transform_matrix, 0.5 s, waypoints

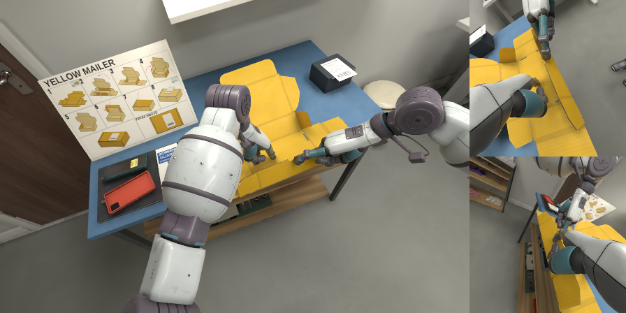R 634 -114 813, 3 6 -100, 49 87 7, 0, tips 36 102 107, 36 157 130, 8 54 93. L 729 128 825, -7 44 -90, -15 88 44, 0, tips 37 -102 108, 26 -166 131, 8 -54 93. Base. Camera 377 206 1426, 55 -8 -83, -33 -94 -12
right matrix: -0.874 0.485 0.031 0.634 0.486 0.872 0.058 -0.114 0.001 0.065 -0.998 0.813; gripper: 0.000; thumb: 0.036 0.102 0.107; index: 0.036 0.157 0.130; middle: 0.008 0.054 0.093
left matrix: -0.986 -0.153 -0.071 0.729 -0.169 0.883 0.438 0.128 -0.005 0.444 -0.896 0.825; gripper: 0.000; thumb: 0.037 -0.102 0.108; index: 0.026 -0.166 0.131; middle: 0.008 -0.054 0.093
base: 0.000 0.000 0.000

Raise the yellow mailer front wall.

right matrix: -0.924 0.381 0.020 0.638 0.381 0.922 0.060 -0.142 0.005 0.063 -0.998 0.812; thumb: 0.036 0.102 0.108; index: 0.033 0.157 0.130; middle: 0.008 0.054 0.094
left matrix: -0.987 -0.136 -0.081 0.726 -0.158 0.860 0.485 0.129 0.004 0.492 -0.871 0.816; thumb: 0.036 -0.102 0.108; index: 0.032 -0.164 0.134
